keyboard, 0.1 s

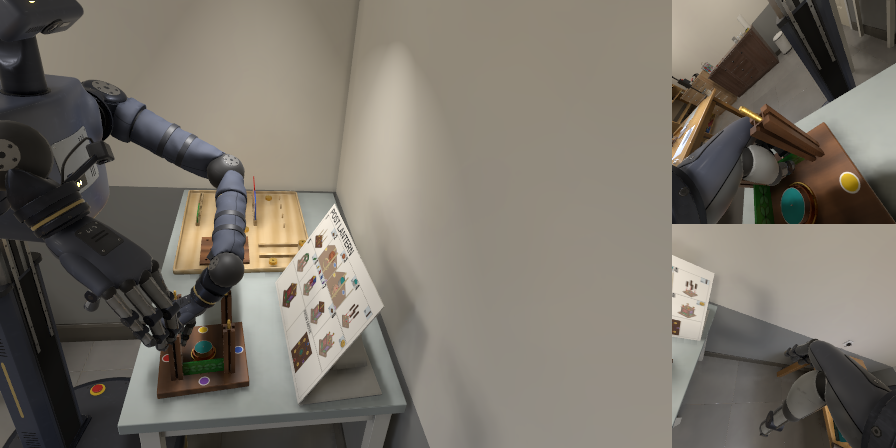R -211 400 417, 0 100 0, 96 0 -27, 96, tips 15 -12 123, 21 106 124, 4 106 125, -13 107 122, -28 104 102. L -276 765 727, -2 100 -6, 95 3 30, 0, tips 15 -36 125, 17 -53 126, 6 -44 68, -10 -41 61, -21 -40 55. Base. Camera 817, 6 50 86, 99 -11 0

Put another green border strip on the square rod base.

L> thumb -1 2 0 index -1 -2 0
